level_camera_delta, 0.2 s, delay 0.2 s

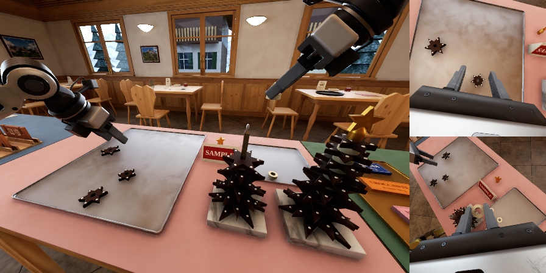R 152 45 304, -49 77 41, 65 0 76, 26. L -276 194 373, 17 84 52, 95 0 -31, 53. Base. Camera 1132, 0 45 89, 100 0 0

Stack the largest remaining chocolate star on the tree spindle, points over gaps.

R459508453500510500474 L416534546501468501500 B500500500
